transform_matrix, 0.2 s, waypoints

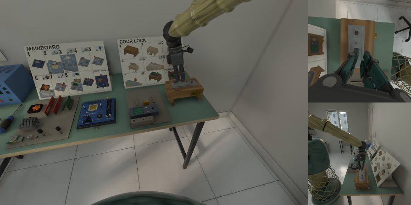R 785 -22 944, 3 -25 -97, -99 -13 1, 15. Camera 132 13 1342, 73 12 -68, 16 -99 0
matrix: 0.125 -0.992 0.026 0.785 -0.958 -0.128 -0.255 -0.022 0.256 0.007 -0.967 0.944; gripper: 0.015

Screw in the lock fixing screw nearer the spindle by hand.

matrix: 0.793 -0.575 0.202 0.788 -0.556 -0.818 -0.147 -0.028 0.250 0.004 -0.968 0.970; gripper: 0.016
